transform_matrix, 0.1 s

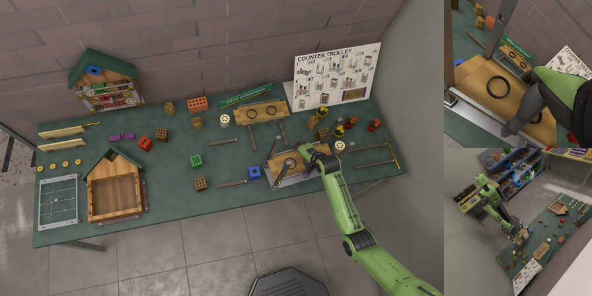R 661 -177 166, -3 -5 -100, 100 2 -3, 96, tips 18 -16 121, 20 111 120, 4 110 124, -13 110 120. Base. Camera 343 284 1381, 37 -12 -92, -32 -95 -1
matrix: -0.018 0.999 -0.029 0.661 0.999 0.017 -0.051 -0.177 -0.050 -0.030 -0.998 0.166; gripper: 0.096; thumb: 0.018 -0.016 0.121; index: 0.020 0.111 0.120; middle: 0.004 0.110 0.124; ring: -0.013 0.110 0.120
base: 0.000 0.000 0.000

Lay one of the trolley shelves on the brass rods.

matrix: -0.016 0.999 -0.028 0.661 0.998 0.014 -0.056 -0.177 -0.056 -0.029 -0.998 0.166; thumb: 0.014 0.016 0.125; index: 0.021 0.087 0.126; middle: 0.004 0.091 0.126; ring: -0.012 0.102 0.122
